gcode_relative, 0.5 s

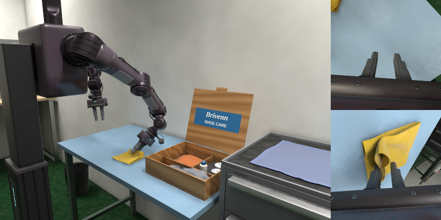R 397 -69 28, -63 35 -70, -78 -24 58, 18. L 362 218 172, 0 -14 -99, -57 81 -11, 31. Base. Camera -363 -1035 523, 71 68 -21, 69 -72 0

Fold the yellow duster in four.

T1 G91 G1 X17.5 Y-3.3 Z9.1 A-0.1 B0.1 C0.0 S20.8
